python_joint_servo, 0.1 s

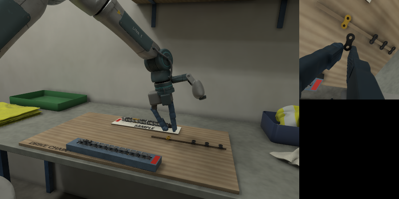R joints 44 34 91 -14 45 140, 458 -477 84, 2 -25 -97, 7 -96 25, 13. Torso joints 64. Base. Camera -247 -481 345, 97 13 -22, 14 -99 5
arm.servo_j([0.774, 0.588, 1.585, -0.241, 0.784, 2.446])
arm.gripper.move(0.013)
torso.move(0.064)
base.move(0.000, 0.000, 0.000)

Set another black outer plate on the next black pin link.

arm.servo_j([0.771, 0.503, 1.700, -0.203, 0.740, 2.264])
arm.gripper.move(0.010)
